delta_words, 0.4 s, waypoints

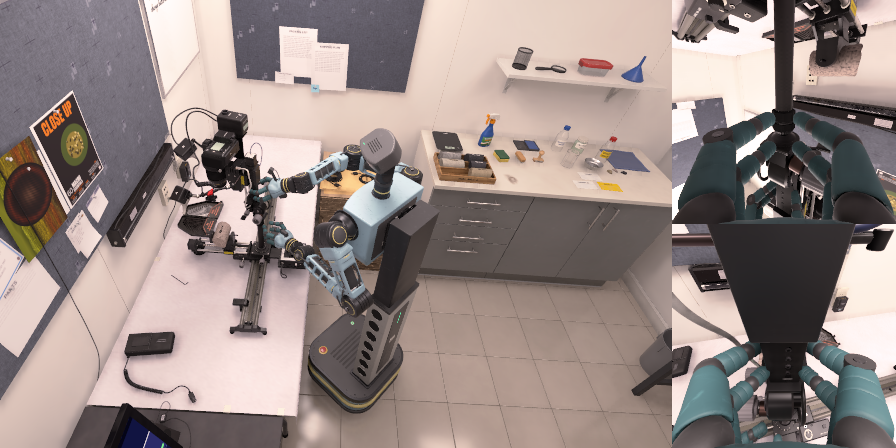R -245 1035 1269, -88 43 21, 23 0 97, 33, tips 18 -24 130, 19 24 130, -19 24 130, -19 -24 130. L -195 1206 1227, -73 7 68, -68 0 -73, 18, tips 19 17 131, 19 -17 131, -19 -17 131, -19 17 131. Base. Camera 1461, 6 68 73, 100 -8 0

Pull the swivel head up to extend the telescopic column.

R left 1 down 1 tipaway 0 close 14t500531486i501449460m501450464r501550460 L left 22 up 3 away 22 tipaway 0 open 1t500499500i500500500m500500500r500500500 B500500500
